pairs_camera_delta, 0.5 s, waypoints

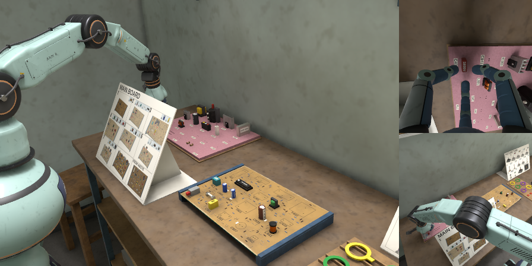R -164 -66 1592, 15 84 52, 99 -16 -2, 31, tips 0 -24 146, 20 11 146, -21 12 147. Base. Camera 626, -9 -91 -40

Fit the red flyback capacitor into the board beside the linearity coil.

position x=+1 y=+6 z=+2 rotation rx=+0.5 ry=-0.3 rz=-0.1 grip=-3 thumb thumb_x=+0 thumb_y=+5 thumb_z=+0 index index_x=-4 index_y=-2 index_z=+0 middle middle_x=+5 middle_y=-3 middle_z=+0 | base forward=+0 left=+0 turn_left=+0.0
